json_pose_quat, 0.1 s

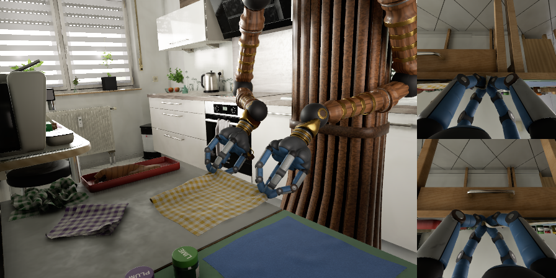R 447 -114 779, 77 0 -64, 46 71 54, 8, tips 0 -16 174, 12 0 172, -1 13 172, -11 0 171. L 444 124 778, 76 -1 -65, -45 71 -54, 5, tips 0 12 176, 12 0 176, -1 -12 175, -9 0 173. Base. Camera 1007 630 1100, -58 -79 -22, -80 60 -5
{"right": {"position": [0.447, -0.114, 0.779], "rotation": [0.390, 0.349, 0.837, 0.160], "gripper": 0.008, "thumb": [0.000, -0.016, 0.174], "index": [0.012, 0.000, 0.172], "middle": [-0.001, 0.013, 0.172], "ring": [-0.011, 0.000, 0.171]}, "left": {"position": [0.444, 0.124, 0.778], "rotation": [0.388, -0.347, 0.838, -0.164], "gripper": 0.005, "thumb": [0.000, 0.012, 0.176], "index": [0.012, 0.000, 0.176], "middle": [-0.001, -0.012, 0.175], "ring": [-0.009, 0.000, 0.173]}, "base": [0.000, 0.000, 0.000]}

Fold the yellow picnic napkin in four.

{"right": {"position": [0.447, -0.113, 0.779], "gripper": 0.000, "thumb": [0.000, -0.010, 0.173], "index": [0.005, 0.000, 0.170], "middle": [0.000, 0.006, 0.170], "ring": [-0.007, 0.000, 0.170]}, "left": {"gripper": 0.000, "thumb": [0.000, 0.005, 0.172], "index": [0.000, 0.000, 0.169], "middle": [0.000, -0.002, 0.169], "ring": [-0.002, 0.000, 0.169]}}
